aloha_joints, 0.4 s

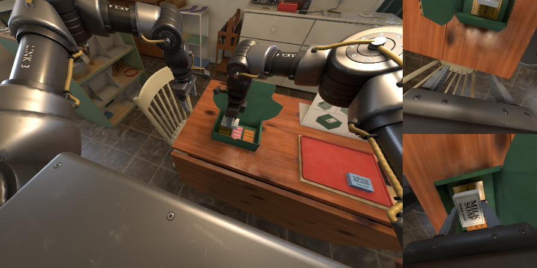R joints 103 -11 -113 68 -70 21 80, 551 41 848, 0 0 -100, 100 1 0, 49. L joints 114 34 -114 106 -67 11 72, 546 236 911, 13 -9 -99, -99 -1 -13, 87. Torso joints 634. Base. Head 20 55. Camera 119 25 1319, 54 20 -81, 34 -94 0
[1.989, 0.599, -1.993, 1.855, -1.176, 0.185, 1.255, 0.79, 1.799, -0.191, -1.975, 1.191, -1.230, 0.369, 1.394, 0.45, 0.634, 0.000, 0.000, 0.000, 0.351, 0.952]

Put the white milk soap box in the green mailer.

[1.987, 0.600, -1.993, 1.856, -1.174, 0.183, 1.255, 0.79, 1.741, -0.193, -2.012, 1.185, -1.186, 0.327, 1.399, 0.40, 0.635, 0.000, 0.000, 0.000, 0.351, 0.952]
